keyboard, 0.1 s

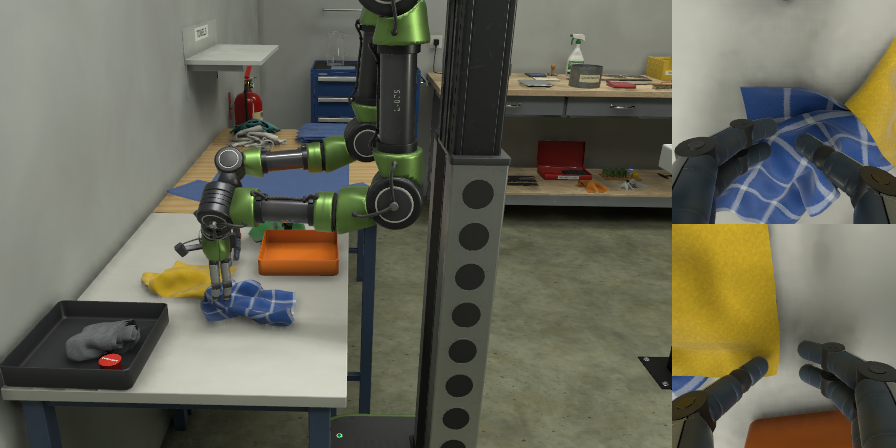R -262 659 1427, 0 100 0, 4 0 100, 25, tips 0 -22 145, 12 20 146, -12 20 147. L -249 634 1197, 0 100 1, -34 -1 94, 17, tips 0 18 143, 12 -14 145, -12 -18 145. Base. Camera 686, 0 37 93, 100 -1 0

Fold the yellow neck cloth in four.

R> r1 s1 e1 x1 L> a1 r4 s5 e1 z7 index 0 -2 0
